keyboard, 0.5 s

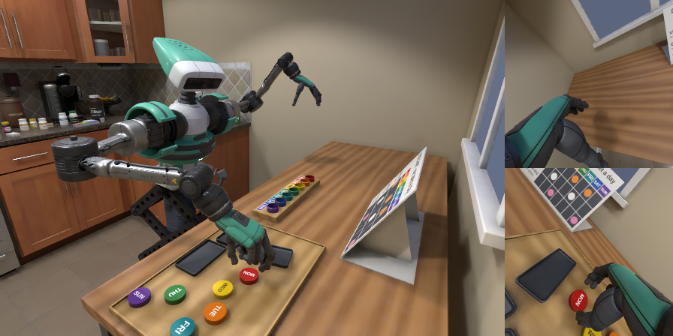R -8 410 510, 0 100 1, 97 0 -23, 50, tips 15 15 124, 24 79 126, 6 79 125, -10 40 66, -22 39 60. L 258 155 1333, 1 100 0, -100 1 1, 96, tips 15 12 123, 21 -106 124, 4 -106 125, -13 -107 122, -28 -104 102. Base. Camera 464, 0 34 94, 100 0 0

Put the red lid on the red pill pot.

R> a1 f4 s2
